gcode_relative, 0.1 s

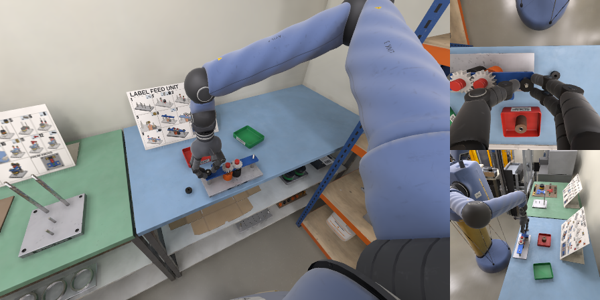R 600 -114 106, 0 1 -100, -5 100 1, 20, tips 0 -21 176, 15 21 178, -15 21 178. Base. Camera 135 -31 674, 68 -22 -70, -32 -95 0

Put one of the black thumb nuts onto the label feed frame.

G91 G1 X-1.2 Y0.8 Z-0.1 A-0.4 B0.1 C-10.5 S4.6
